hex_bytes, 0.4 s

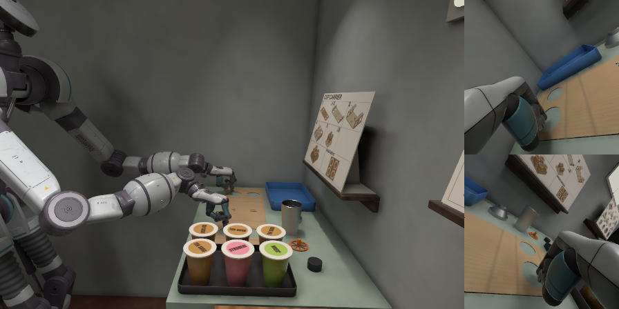R -22 504 965, 32 91 -26, 81 -40 -42, 0, tips 30 54 100, 26 60 154, 8 54 93. L 5 502 1389, 35 92 21, -87 40 -29, 0, tips 30 -54 100, 26 -60 154, 8 -55 93. Base. Camera 1335, 0 22 98, 100 -2 0

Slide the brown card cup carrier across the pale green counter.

7F47698D8800800800FFF8008008008008008008008008007F089A8CA800800800FFF800800800800800800800800800800800800
